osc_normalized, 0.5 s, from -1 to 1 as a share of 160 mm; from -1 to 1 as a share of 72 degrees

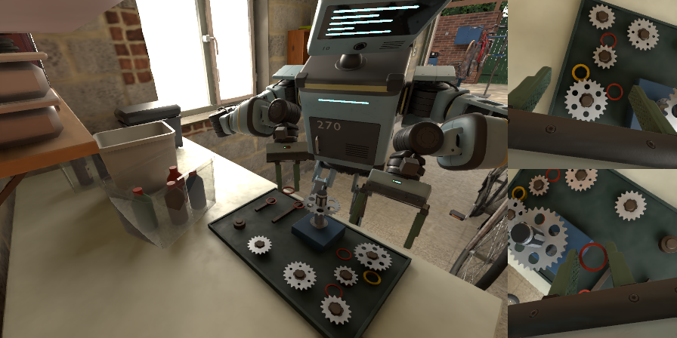R 539 -31 137, 47 30 -83, 53 -85 -1, 34. L 578 199 119, 58 -13 -80, -23 -97 -1, 100. Base. Camera 1036 187 480, -74 -49 -46, -53 85 -5

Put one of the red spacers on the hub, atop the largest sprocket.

[-0.026, 0.470, 0.227, 0.000, 0.000, 0.000, 0.47, -0.075, 0.001, -0.322, 0.002, 0.031, -0.081, -0.82, 0.000, 0.000, 0.000]
